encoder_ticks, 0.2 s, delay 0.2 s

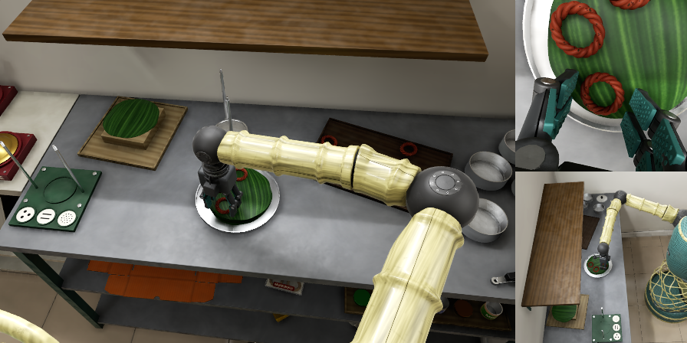R joints 100 28 77 104 -84 -80 90, 701 12 56, 0 0 -100, -27 -96 0, 62. Torso joints 522. Base. Camera 106 -189 958, 61 10 -78, 12 -99 -4
3185,2369,2930,3235,1097,1135,3074,62,522,0,0,2048

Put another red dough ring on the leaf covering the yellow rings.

3200,2391,2945,3228,1114,1111,3051,62,523,0,0,2048
